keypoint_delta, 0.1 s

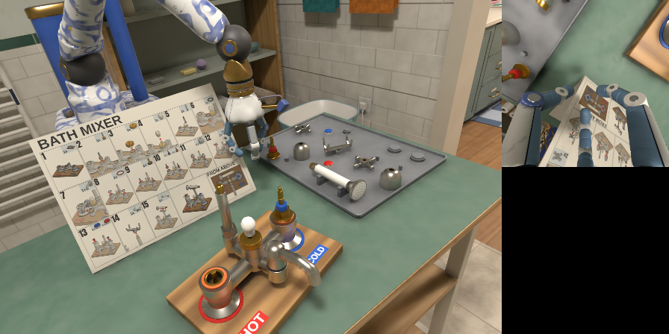R -50 378 689, 1 100 -1, -70 0 -72, 40, tips 0 -28 147, 24 14 147, -24 14 147. Base. Camera 498, -7 52 85, 99 13 0

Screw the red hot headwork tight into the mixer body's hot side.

R529504552491499505509499501t500500500i500500500m500500500 B500500500
